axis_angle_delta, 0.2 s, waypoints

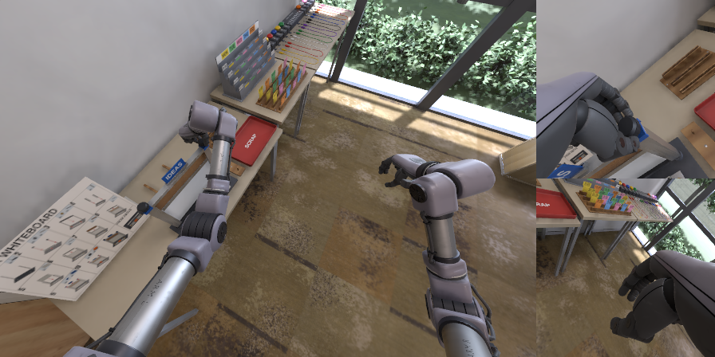R 500 -400 347, 0 0 -100, 100 0 0, 33, tips 15 23 124, 23 70 125, 5 71 125, -11 40 66, -27 37 59. L 678 262 318, 0 0 -100, -55 -84 0, 26, tips 15 -27 124, 22 -68 125, 5 -68 125, -11 -40 62, -27 -38 56. Base. Head 0 63. Camera 223 0 885, 45 0 -89, 0 -100 0

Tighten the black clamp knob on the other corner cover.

right position: 0.0 0.0 0.0; gripper: 3.3; thumb: 0.0 -0.1 0.0; index: 0.0 0.0 0.0; middle: 0.0 0.0 0.0; ring: 0.0 0.0 0.0; little: 0.0 0.1 0.0
left position: 0.0 0.1 0.1; rotation: 0.00 0.00 -1.00 26.5; gripper: 1.2; thumb: 0.2 -1.8 -0.5; index: -0.1 0.9 -0.2; middle: 0.0 1.0 -0.3; ring: 0.0 0.0 -0.3; little: 0.0 0.0 -0.2
base: 0.0 0.0 0.0
